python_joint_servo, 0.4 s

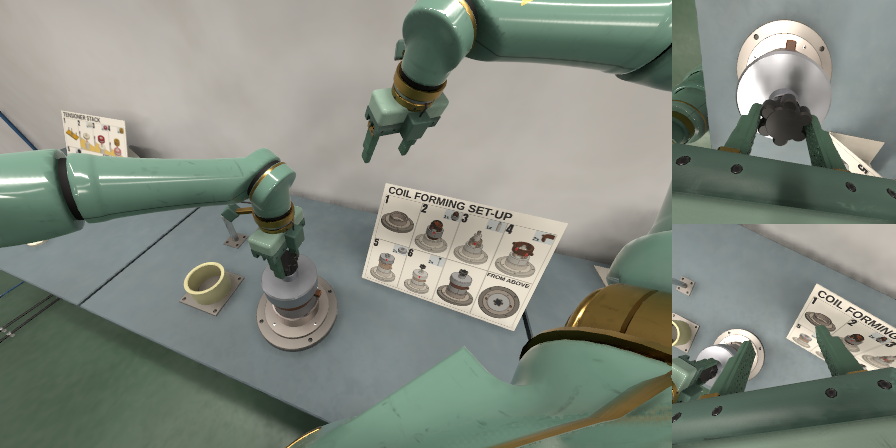R joints 145 61 -122 120 -114 97 -149, 440 -304 416, 41 -7 -91, -11 -99 3, 70. L joints 104 -2 -109 82 -101 86 -84, 420 -69 221, 0 0 -100, 66 -76 0, 49. Torso joints 436. Base. Camera 111 -37 617, 65 -31 -69, -44 -90 0
right.servo_j([2.536, 1.060, -2.130, 2.098, -1.985, 1.686, -2.598])
right.gripper.move(0.070)
left.servo_j([1.824, -0.040, -1.901, 1.439, -1.755, 1.505, -1.457])
left.gripper.move(0.049)
torso.move(0.436)
base.move(0.000, 0.000, 0.000)

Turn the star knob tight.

right.servo_j([2.537, 1.060, -2.130, 2.099, -1.985, 1.687, -2.596])
left.servo_j([1.855, -0.042, -1.933, 1.456, -1.711, 1.464, -2.331])
left.gripper.move(0.044)
